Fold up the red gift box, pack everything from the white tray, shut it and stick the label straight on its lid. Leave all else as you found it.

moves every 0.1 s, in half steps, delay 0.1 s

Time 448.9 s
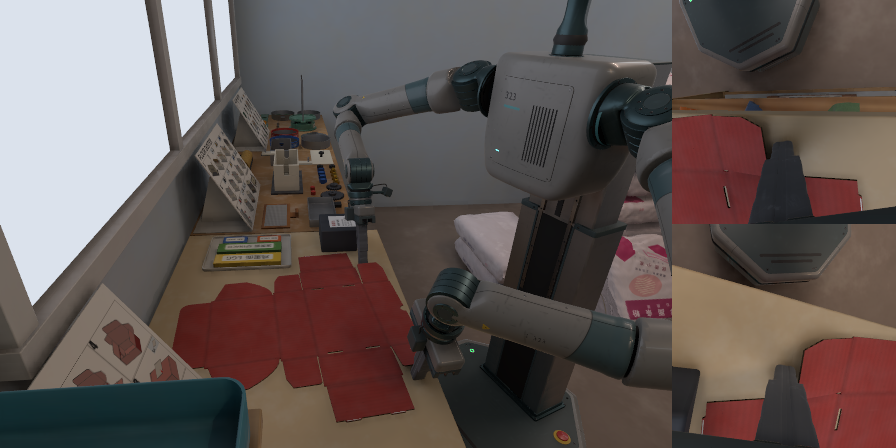C526 R522660503507594468520467408000e514573606 L543660402493594532519533408000e625590344

R513440445484500497500e483488483 L489440557516500505500
R518440430 L486440573510500503500
R520456424 L485456580502500502500
R518466424502500500500 L482466578496500500500
R520482422508500501500 L485482580492500499500e434510528
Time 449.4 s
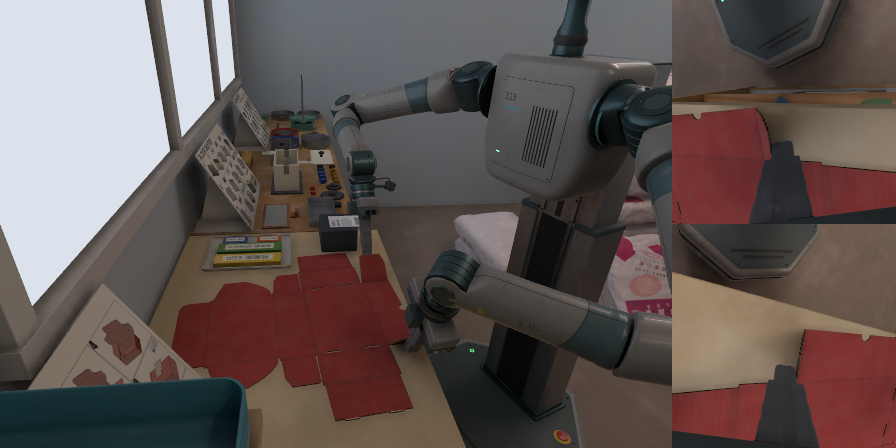C526 R524650492508591459519458411000e511572602 L541650414491591541519542411000e621591344

R520498422512500503500 L485500580490500497500e427514536
R518518424516500505500 L486520575484500495500
R516536432520500504500 L488538567480500496500
R513552445527500506500 L491552555473500494500
R511560459527500506500 L493560541473500494500
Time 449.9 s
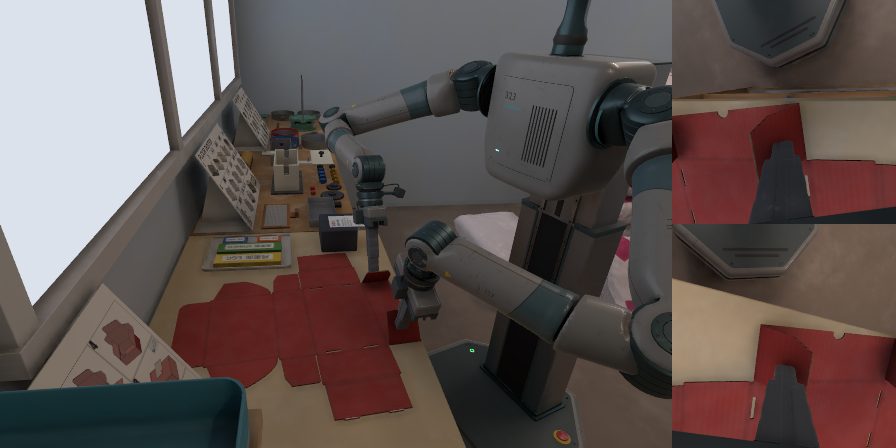C526 R527651476507594467519466408000e502579580 L538651429493594533519533408000e607594352

R508548477521500506500 L496546524480500496500
L499526512
R504508498
R502498504 L504500500
R496472524 L508474479500500500500
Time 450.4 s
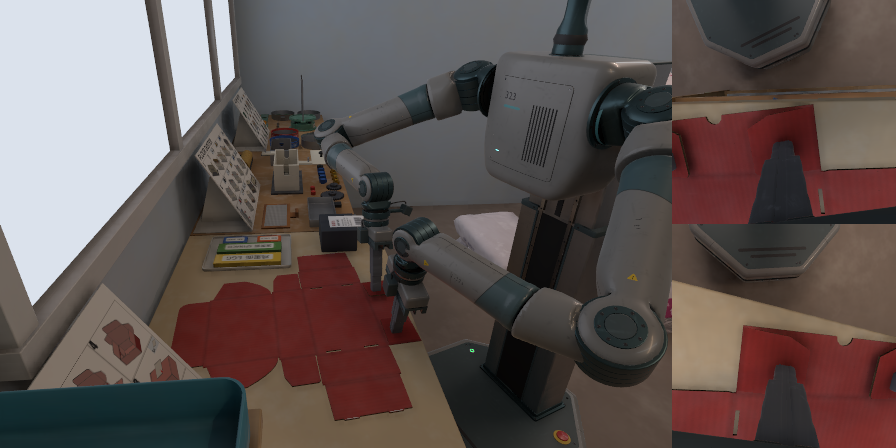C526 R528659471504598480520479404000e500584565 L536659434495598520520520404000e598597359

R490442553500500498500e492452553 L512444451
R477430586504500500500 L515432414498500500500
R469440605506500501500 L513438393496500498500
R444462601510500501500 L490460384492500497500
R417476585512500501500 L460474387488500497500
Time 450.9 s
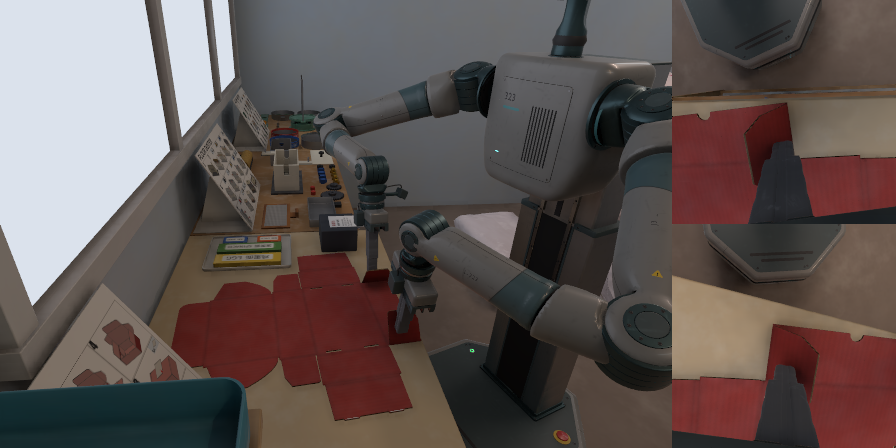C526 R525649484504598481520481404000e500574580 L538649421496598519520519404000e604589350

R391486559512500503500 L425486400486500497500
R377494540514500503500 L404494412486500497500e445466513
R372500527514500503500 L393500423486500497500e428470526
R369504519514500503500 L388504429486500497500e421472535
R370512511514500505500 L386512437486500499500
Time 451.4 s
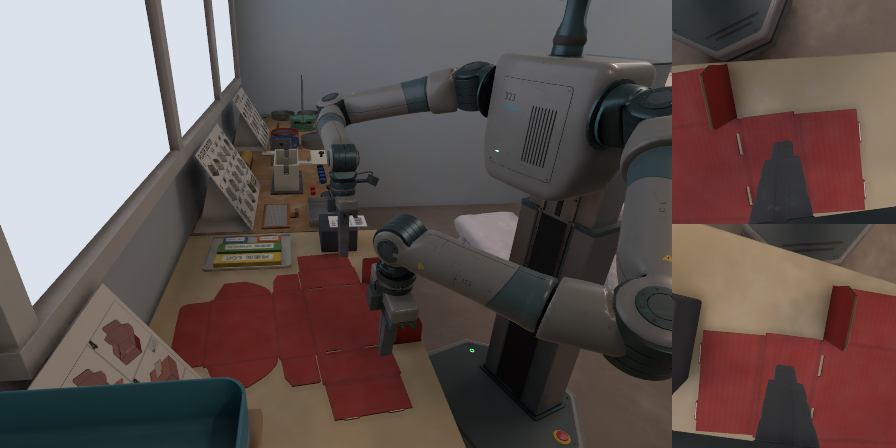C526 R502647495503599490521490403000e500566585 L522647401498599510521510403000e595582352

R372520501512500505500e480492452 L383522446486500499500
R375532492512500505500e479502440 L382532456486500499500
R382536486510500503500e478504432 L387538463488500499500
R417530487506500503500e486510447 L418528477490500501500
R455516492 L457516488
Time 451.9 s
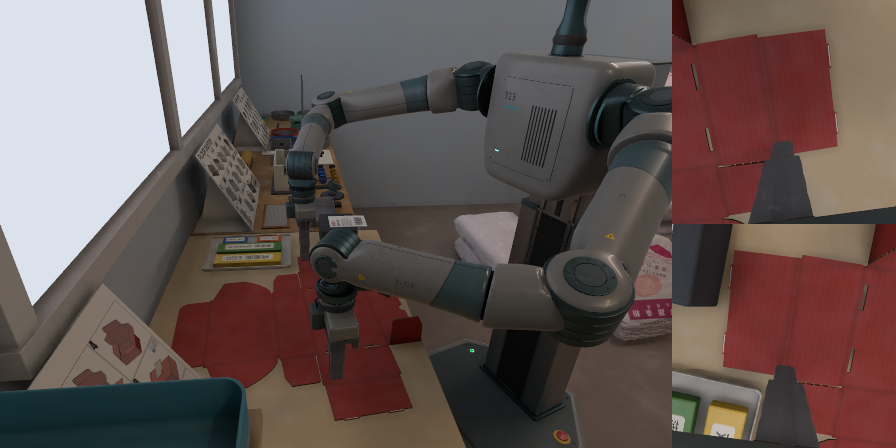C526 R478652495501600498521498402000e497566577 L500652392501600503521502402000e581580362

L486504497
hold
hold
hold
hold
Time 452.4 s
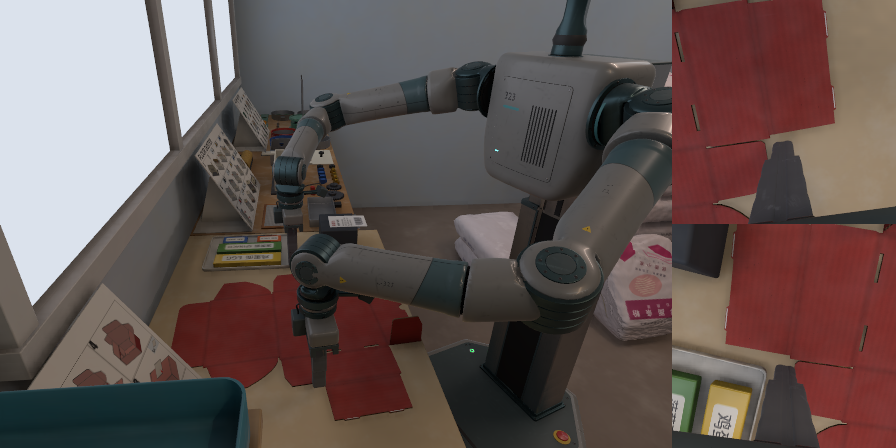C526 R472654494500600500521500402000e496566574 L495654390500600500521500402000e576580366

hold
L502498500
hold
R502498498
hold
hold
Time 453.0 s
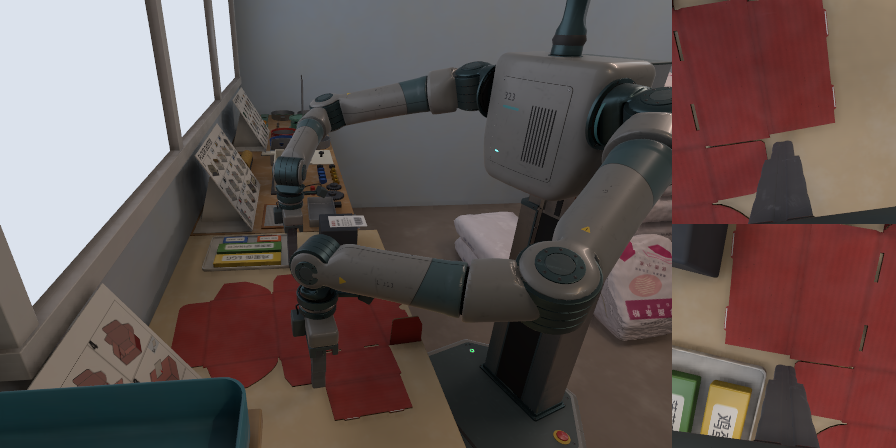C526 R472654494500600500521500402000e496566574 L494655390500600500521500402000e576580366

hold
hold
R499498506 L496498504
R495502508 L491502507
R493520509 L489520509500502500500
R496540504 L493538507
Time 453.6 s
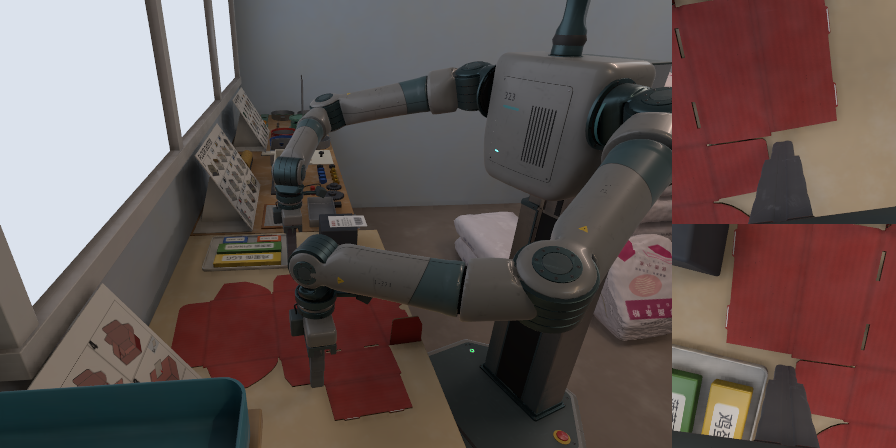C526 R471655495500600499521499402000e496567574 L493655391500600500521500402000e575580367

R500542500 L498542504
R502530498 L502532502
R502514496 L502516504
R504504496 L503506508
R505500490 L501504512
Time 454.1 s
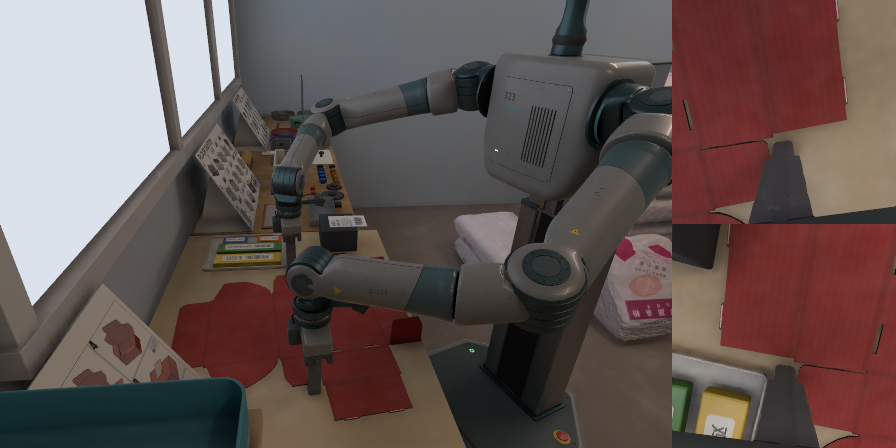C526 R471661495500600500521500402000e496570573 L492661392500600500520500402000e574583369

R505498486 L501504518
R505494486 L500498518502500500500
R503486490500502500500 L501490516
R503472494 L501476514
R503458492 L501460512
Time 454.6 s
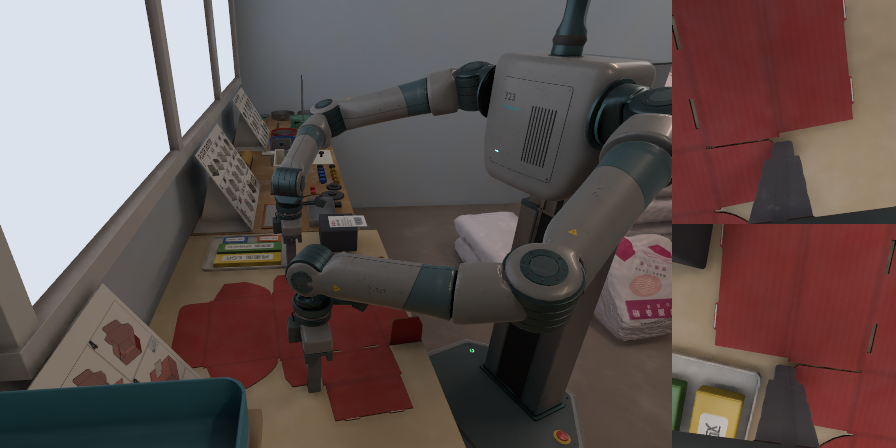C526 R471661493500600500520500402000e496570571 L492660393500600499520499402000e574583370

R507450485 L499452516
R506450479 L498452522
R508454473 L496456526
R508460475496498500500 L496460526504500502500
R503478494486498497500e504492522 L501478508516500503500
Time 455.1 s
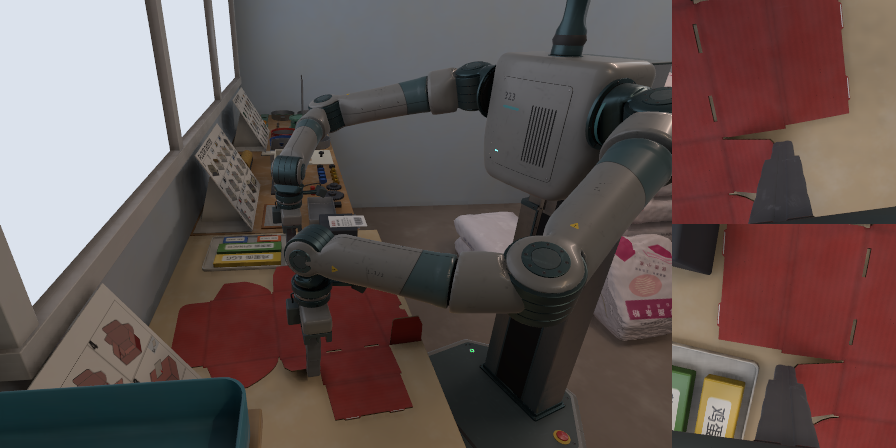C526 R472652491500600501520501402000e495566571 L492652396500600499521499402000e573580369

R498502518471498494500e519502565 L507502483529500506500
R495538535463500491500 L509538467539502509500
R493562539459500491500 L511562463541500509500
R498560524463500493500 L508560477537500509500
R499542508467500495500 L503542492531500507500
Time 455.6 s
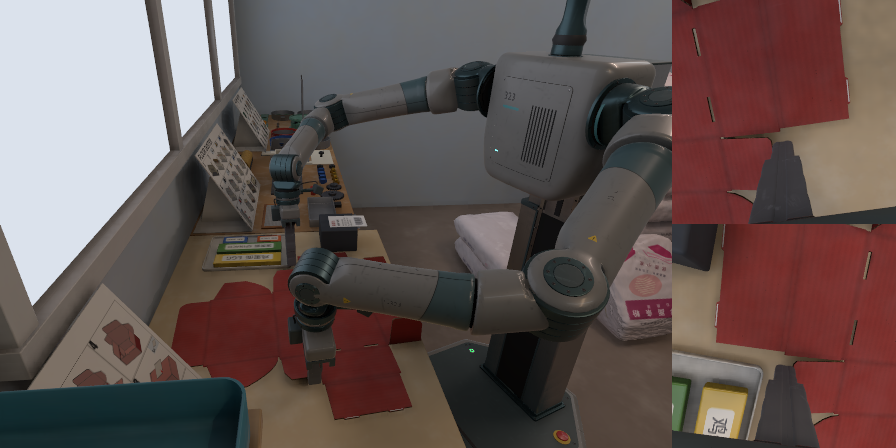C526 R472656494505598481520480404000e499568582 L492656392496598520520520404000e578583365

R501516488474502496500 L499518510525500508500e510518501
R506500475478502496500 L496500524521500506500
R511474461480500496500 L493478541521500506500
R512452453480500496500 L492456551520500504500
R515440445484500497500 L489440557516500503500
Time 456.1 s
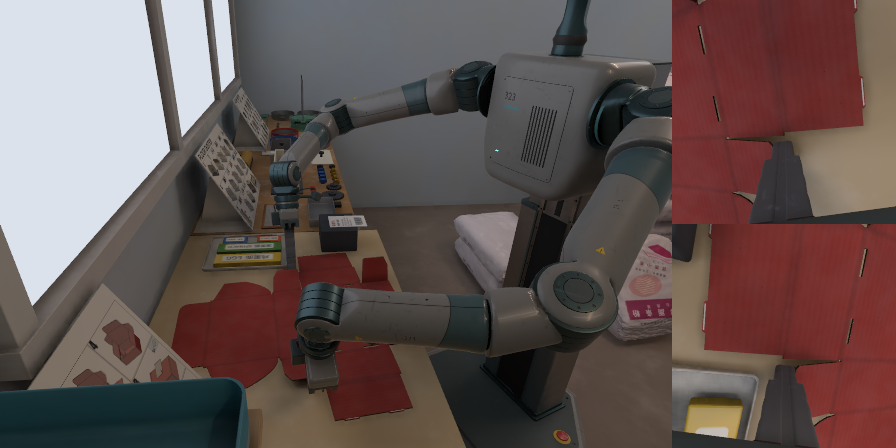C526 R472659492508593464519464409000e503573589 L492659395492593536519537409000e582588365

R518438428 L488438573
R519454420498500500500 L485456582502500500500
R515466420502500502500e471492436 L484466578496500500500
R519482420508500501500 L485482580492500499500
R519500420510500503500 L487498579490500499500
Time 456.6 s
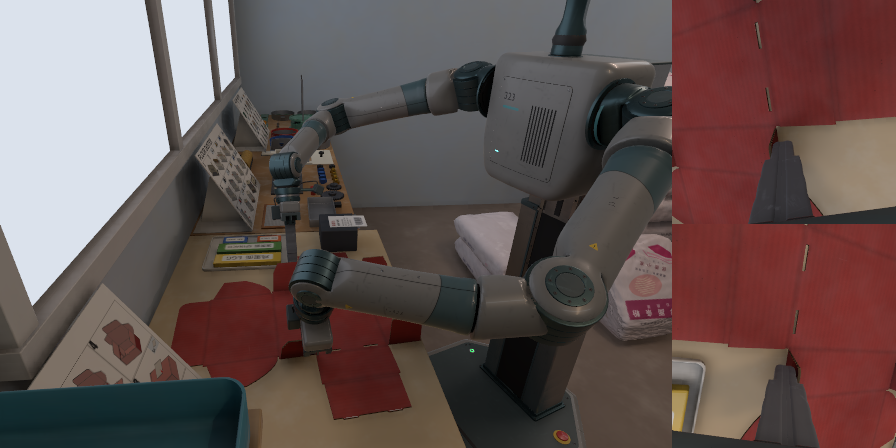C526 R475649478508591460518459411000e501571584 L489649409492591540519541411000e579586366

R520518426516500505500 L488518575484500497500
R516534432520500504500 L490536567480500496500
R513552445527500506500 L491552555473500494500e453500558
R511560459527500506500 L493560541473500494500
R508548475521500506500 L496546524480500496500
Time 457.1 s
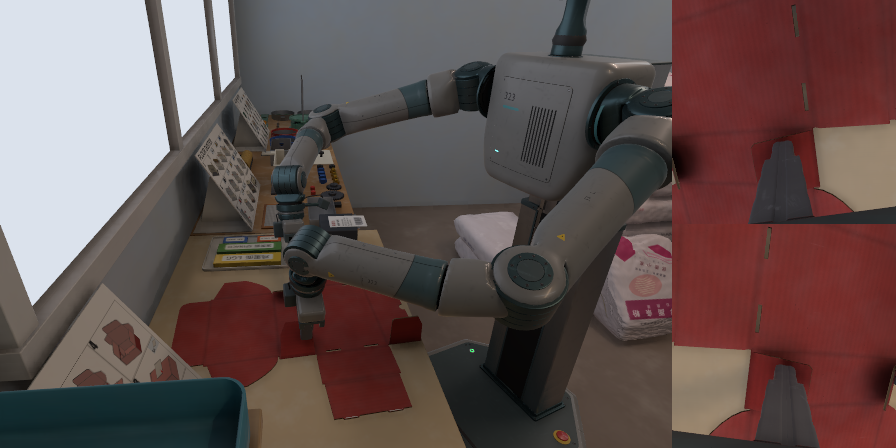C526 R477655464506596473519472406000e495573565 L486655423495596527520528406000e572587375

R505526490
R504508496504500502500
R502500500 L504502502
R501474512502500500500 L505476492498500500500
R498444526504500500500 L510446477496500498500
